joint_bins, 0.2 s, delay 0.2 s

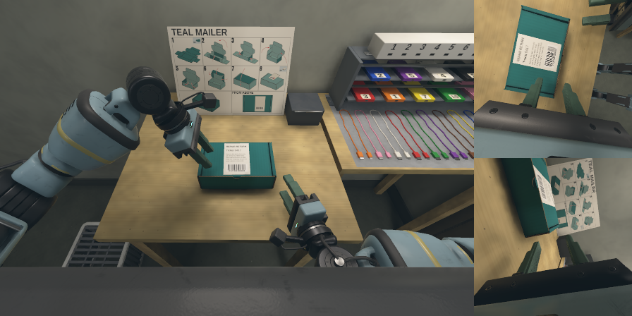R joints 64 48 -100 134 -42 -78 9, 413 -127 925, 95 24 -20, 21 -1 98, 50. L joints 75 29 -52 103 76 -92 -29, 474 75 979, 0 -42 -91, -100 1 0, 40. Torso joints 469. Base. Head 0 52. Camera 148 0 1381, 62 0 -78, 0 -100 0

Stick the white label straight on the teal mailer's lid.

128 129 128 128 127 128 129 116 128 130 129 128 129 127 127 115 128 128 128 128 128 128
